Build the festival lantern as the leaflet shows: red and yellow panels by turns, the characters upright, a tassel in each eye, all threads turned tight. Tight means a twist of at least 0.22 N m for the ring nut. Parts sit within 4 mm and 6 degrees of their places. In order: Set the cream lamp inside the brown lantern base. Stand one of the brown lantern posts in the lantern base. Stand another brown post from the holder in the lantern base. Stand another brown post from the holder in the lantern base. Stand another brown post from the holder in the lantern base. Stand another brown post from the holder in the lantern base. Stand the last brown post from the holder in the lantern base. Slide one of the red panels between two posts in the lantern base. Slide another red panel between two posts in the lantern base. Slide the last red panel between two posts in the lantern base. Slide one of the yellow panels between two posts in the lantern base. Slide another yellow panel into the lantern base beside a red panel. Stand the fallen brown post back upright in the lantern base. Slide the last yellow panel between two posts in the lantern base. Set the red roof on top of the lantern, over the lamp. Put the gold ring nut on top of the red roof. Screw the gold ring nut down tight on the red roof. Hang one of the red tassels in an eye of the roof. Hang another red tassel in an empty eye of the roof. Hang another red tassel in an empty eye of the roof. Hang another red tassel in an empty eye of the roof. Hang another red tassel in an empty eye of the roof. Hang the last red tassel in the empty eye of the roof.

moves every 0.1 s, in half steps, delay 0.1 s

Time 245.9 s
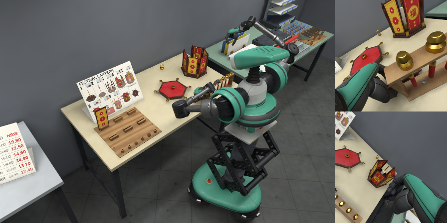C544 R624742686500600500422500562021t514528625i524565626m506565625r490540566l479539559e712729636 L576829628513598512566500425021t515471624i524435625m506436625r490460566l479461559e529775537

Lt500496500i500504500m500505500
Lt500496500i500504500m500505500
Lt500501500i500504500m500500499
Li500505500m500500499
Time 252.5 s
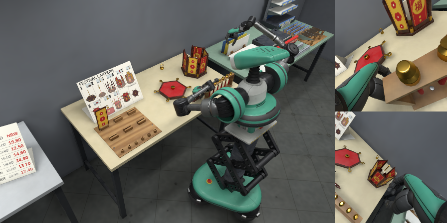C544 R624742686500600500422500562021t514528625i524565626m506565625r490540566l479539559e712729636 L572829630507599507570500428012t515466624i523439625m507439625r490460558l479460553e531774541

L494436508m499505498r500499499l500499499e490470510
L493432509
L491440508
L495460506t500490497r500499499
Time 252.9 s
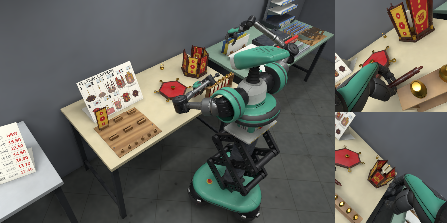C544 R624742686500600500422500562021t514528625i524565626m506565625r490540566l479539559e712729636 L571817632507599507570500428012t515466624i523439625m506439625r490459557l478458551e529769543

L498480503
hold
L500498500
hold
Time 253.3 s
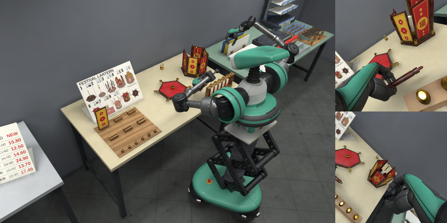C544 R624742686500600500422500562021t514528625i524565626m506565625r490540566l479539559e712729636 L570811633507599507570500428012t515466624i523439625m506439625r490458556l478458551e529767544

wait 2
Rt501498500i500503501m500499499
Rt500488502i498515503m499489491
Rt500474501i496528501m499479473
Rt500467499i493533497m500483463
Rt501472497i495525496m501493464
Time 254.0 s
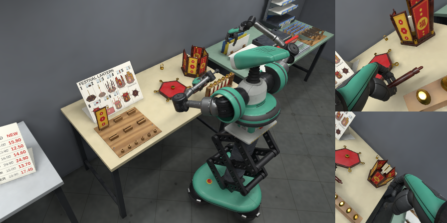C544 R624742686500600500422500562030t515521626i523575628m506557619r490540566l479539559e712729636 L570811633507599507570500428012t515466624i523439625m506439625r490458556l478458551e529767544

Ri495513497m501499478
Rt500493498
Rm500499496
hold
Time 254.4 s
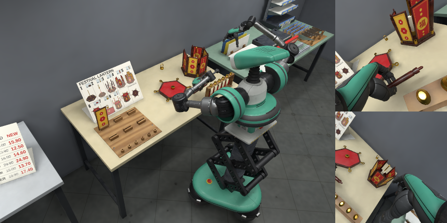C544 R624742686500600500422500562071t515489623i515605624m506544576r490540566l479539559e712729636 L570811633507599507570500428012t515466624i523439625m506439625r490458556l478458551e529767544

Rm500500499
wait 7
Rt500505502i500489502 L499496504495510506500
Rt500511502i500483502 L497490510487520513500
Rt500511501i500484501 L497488513486526517500
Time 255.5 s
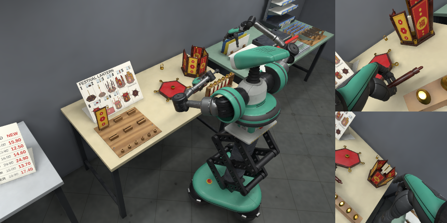C544 R624742686500600500422500562071t515488623i515605624m506543574r490540566l479539559e712729636 L570811633507600507569500428012t515466624i523439625m506439625r490458556l478458551e529766544

Rt500511500i500489500 L499488514485528519500
Ri500489500 L498488516487530520500
Ri500488500 L499488514487530520500
Rt500504499i500489500 L497488513488530521500e504472518
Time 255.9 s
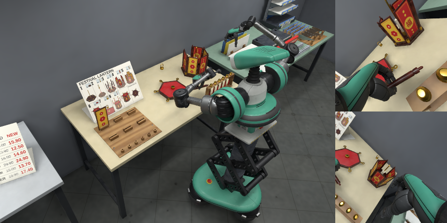C544 R624742686500600500422500562047t515502627i515585625m506543574r490540566l479539559e712729636 L569809635494600496554500416012t515466624i523439625m506439625r490458556l478458551e530761549

Rt500509500i500495500 L497488513491530521500e502470517
Rt500511500i500497500 L499488512493530522500
Rt500510500 L499488512493530522500
Rt500510500 L499488512494530523500
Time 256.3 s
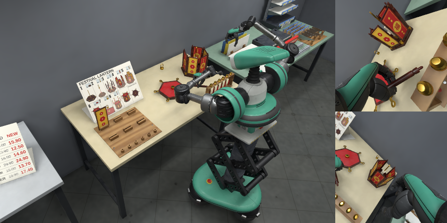C544 R624742686500600500422500562032t515511625i515574626m506543574r490540566l479539559e712729636 L567807638475596492531500405012t515466624i523439625m506439625r490458556l478458551e531756553

Rt500501499i500495499 L499490512495528522500
Rt500500499i500499500 L500490510497528523500
Rt500501500 L500488510497530523500
Rt500506500i500497500m500500499 L500488510499530524500t500490497i500505499r499499500
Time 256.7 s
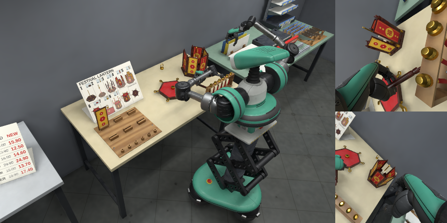C544 R624742686500600500422500562025t515517624i515570625m506543574r490540566l479539559e712729636 L567804641457590496510500401012t515466624i523439625m506439625r490458556l478458551e532752555

Rt500502500i500501500m500501500 L501488508501530524500
Rt500502500m500500501 L501488506501530524500
Rm500500501 L501488506501528524500e494476498
L499486507504528524500
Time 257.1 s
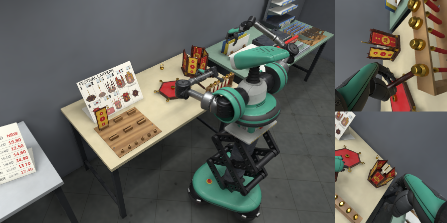C544 R624742686500600500422500562022t515521624i515572625m506544574r490540566l479539559e712729636 L566802643442581507488500401012t515466624i524439625m506439625r490457556l478458551e531749555

L502486507505530522500
L502486504505530522500
L505486504508530522500
L503486502510530523500
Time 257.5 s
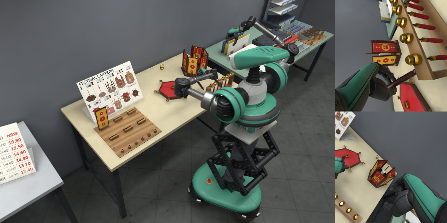C544 R624742686500600500422500562022t515521624i515572626m506544575r490540566l479539559e712729636 L566799645432570523467499406012t515466624i524439625m506439625r490457556l478458551e529745553

L503486502511528521500
L504488501511528521500e487484484
R495500496 L503486502512530520500
R474502482500494500500 L503486502512530520500
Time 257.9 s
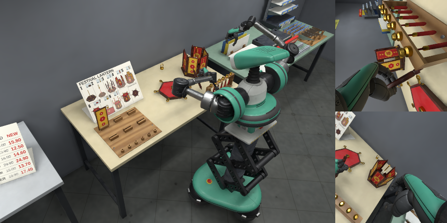C544 R624742686500600500422500562022t515521624i515572626m506544575r490540566l479539559e712729636 L567795647429556543448500415012t515466624i524439625m506439625r490457556l478458551e527742550

R446504465500486500500 L502486501515530520500
R422506451500480500500 L502488501516530518500
R411508442500478500500 L502488501518528516500
R409508441500476500500 L502488501518528516500
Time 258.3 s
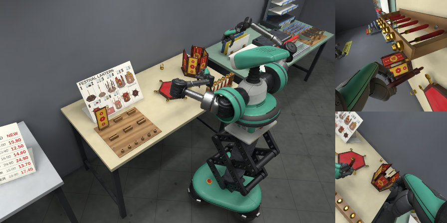C544 R614743680500600500417500555022t515521624i515572626m506544575r490540566l479539559e708728639 L568792648434541564430500428012t515466624i524439625m506439625r490457556l478458551e523741545

R409508441500476500500e445476521 L502486501518530516500e485504470
R409508441500476500500e441474520 L502486501519530515500e483510466
R407508440499476502500e437478519 L500486500520530513500e485518468
R408512443499476502500 L499490502519526512500
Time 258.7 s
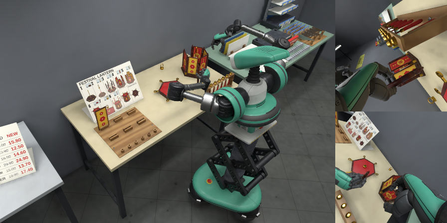C544 R597745669501600500409501542022t515521624i515572626m506544575r490540566l479539559e696723644 L568789649444526579418499442012t515466624i524439625m506439625r490457556l478458551e520743539

R409516444502478501500 L498490503517522511500
R414530445502478501500 L500494503511516506500
R424544451499478502500 L500496500508510503500
R452556467499484502500e464510507
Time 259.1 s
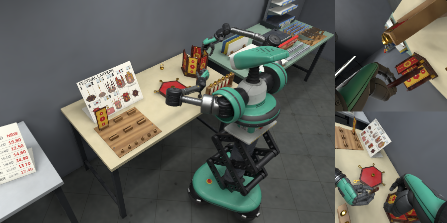C544 R575749655501600500403501524022t515521624i515572626m506544575r490540566l479539559e681721647 L569786650459511590409499459012t515466624i524439625m506439625r490457556l478458551e518748534

R480558487
R497538498
R503516500 Lm500506497
hold
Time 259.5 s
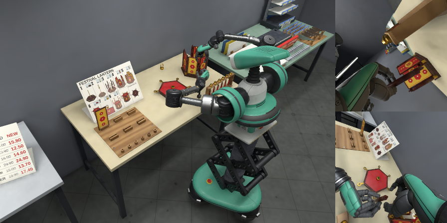C544 R568760651500600500401500517022t515521624i515572626m506544575r490540566l479539559e676723648 L569786650461509592408499461012t515466624i524439625m506439625r490457556l478458551e518749533

hold
R499516502t500503500i500497500
R498534503m500500499
R498542503t500508499i500492499m500500497r500501498l500500498
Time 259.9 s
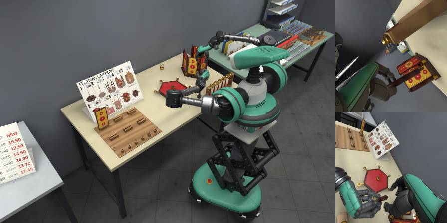C544 R568761651500600500401500517021t516522624i515572626m506544575r490540566l479539559e676724649 L569786650461509591408499461012t515466624i524440625m506439625r490457556l478458551e518749533

R498538503t499500500i500498500m499500500r500501500l500499500
R499536502t499499500i499501500m500500501r500500501
R500530500
R501520498
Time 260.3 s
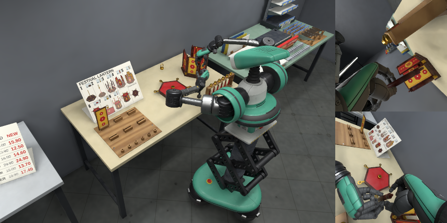C544 R567769652500600500401500517015t515526624i516567625m506543573r490541565l478539559e676727649 L569786650461509591408499461012t515466624i524440625m506439625r490457556l478458551e518749533

R501512498
hold
hold
hold
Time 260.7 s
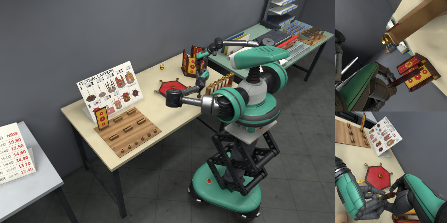C544 R568773652500600500401500517017t515524624i515570625m506543574r490540566l478538559e676728649 L569786650461509591408499461012t515467624i524440625m506439624r490457556l478458551e518749533

Rt500505500i500494500
Rt500510500i501489500
Rt500511500i501489500
Rt501503500i501496499l501501500 Lt501490497i499505498
Rt501503498i501495497m500500497r500500497l501501498
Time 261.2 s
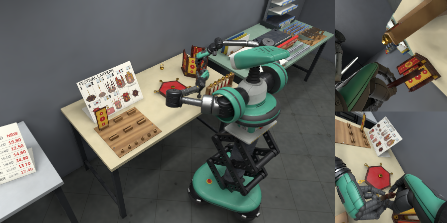C544 R567773652500600500401500517007t515531624i515562626m506544574r490540566l478538559e676728649 L569786650461509591408499461012t514466624i524440625m506439625r490457556l478458551e518749533

hold
Rt500507498i501493498m500500497r500500497l500500497
Ri501493499m500500497r500500497
Rt500506499m500500497r500500497l500500498
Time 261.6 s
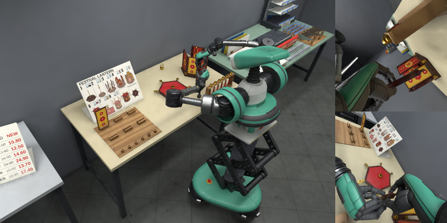C544 R567773652500600500401500517005t515533623i516561624m506544571r490540563l479539557e676728649 L569786650461509591408499461012t514467624i524440625m506439624r490457556l478458551e518749533

Rm500500497r500500497l501501498
Rm500500497r500500497l501501498
Rm500500497r500501498l500501498 Lt501495499i500502499m500503499
Lt501500500i500500501m500501500
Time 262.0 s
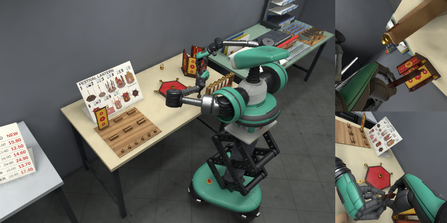C544 R567773652500600500401500517004t515533624i516561625m507544567r490540560l479540554e676728649 L569786650461509591408499461012t514467624i524440625m506439624r490457556l478458551e518749533

L500498500t500501500i500499500m500499500
Rm500501499r499501499l500501499 Lt500502500i500499500m500498500
Lt500502500i500498500m500498500
Lt500503500i500497500m500497500
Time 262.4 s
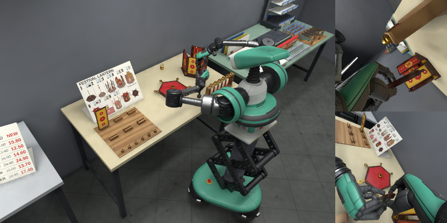C544 R567773652500600500401500517004t515533624i516560625m507544565r490541558l479541553e676728649 L569786650461509591408499461016t514468624i524438625m506437625r490457556l478458551e518749533

Lt500508500i500492500m500492500r500501502l501502502
Lt500512500i500488500m500488500r500502506l501503503
Lm500491501r500501505l500502505
Lt501505500
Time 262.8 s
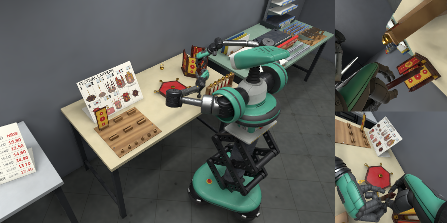C544 R567773652500600500401500517005t515533624i516560625m507545565r490542558l478542552e676728649 L569786650461509591408499461032t514476625i524430626m507429625r490459559l479460553e518749533

Lm500499500r500500502l501501503
Lr500500502l501500502
Lr500500502l501500502
Lr500500502
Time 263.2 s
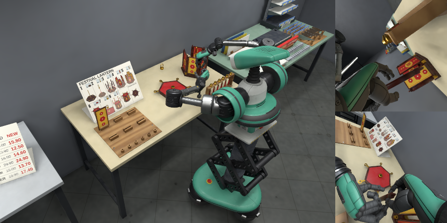C544 R567773652500600500401500517005t515533624i516560625m507545565r490542558l478542552e676728649 L569786650461509591408499461042t515481625i524425626m507425625r490459563l479461558e518749533

Ll500500501
Lr500501501l500500501
Lr500501501
L501500498
Lr500500501
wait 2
L501498498
L508496483
L519494456
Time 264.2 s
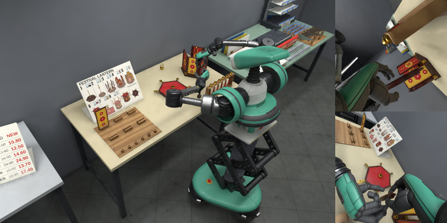C544 R567773652500600500401500517005t515533624i516560625m507545565r490542558l478542552e676728649 L569786650461509591408499461042t515481625i524425626m507425625r490460566l479461559e518749533

L527494440
Rt502506498r500501499 L528494435e488490473
Re498490499 L523494452
L510496477
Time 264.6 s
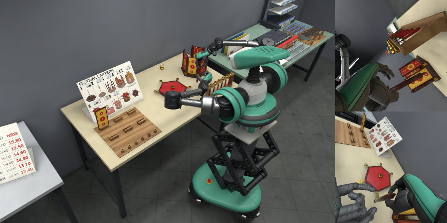C544 R567773652500600500401500517005t515533624i516560625m507545565r490542558l478542552e676729649 L574785639461509591408499461042t515481625i524425626m507425625r490460566l479461559e515748527

hold
L500502500
hold
hold
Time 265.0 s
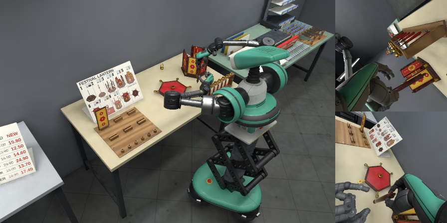C544 R567773652500600500401500517005t516533624i516560625m507545565r490542557l478542552e676727649 L575785636461509591408499461042t515481625i524425626m507425625r490460566l479461559e515747526

R503502512500514500500t500506499
R506504528500526500500
R509506540500534500500
R509506543500536500500
